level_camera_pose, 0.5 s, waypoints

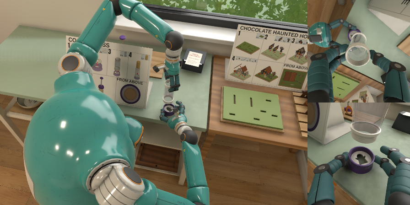R 97 928 706, -30 33 89, 92 -16 37, 58, tips 0 -29 147, 12 54 146, -12 39 147. L 94 781 735, 1 100 -1, -33 1 94, 41, tips 0 29 145, 12 -29 146, -12 -29 146. Base. Camera 954, 2 78 63, 100 -3 0
R524732426470533589592484537058t500500500i500500500m500500500 L523695434501600499467501594041t500500500i500500500m500500500 B500500500

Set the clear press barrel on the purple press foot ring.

R524732426470533589592484537043t500516496m500477496 L525698431501600499456501590026t500474491i500522494m500522494
